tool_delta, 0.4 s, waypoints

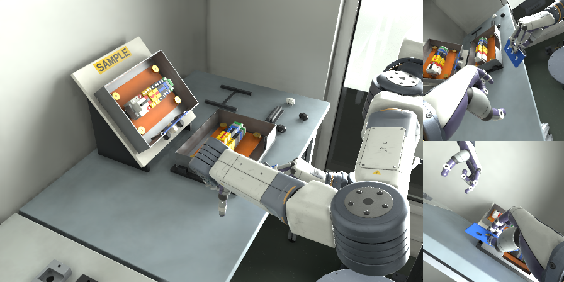R 169 760 846, -82 54 19, -52 -84 12, 0, tips 15 39 124, 25 52 126, 5 53 125, -10 43 56, -22 42 51. L 31 685 714, -1 100 0, -14 0 -99, 44, tips 15 -6 124, 15 -87 125, 6 -43 74, -10 -40 66, -21 -39 60. Base. Camera 837, 0 59 81, 100 0 0

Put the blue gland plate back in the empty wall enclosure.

R424555504555490510500t502519492i496489495m500491495r500500500l501500500 L500500500t500500500i500500500m500500500r500500500l500500499 B500500500
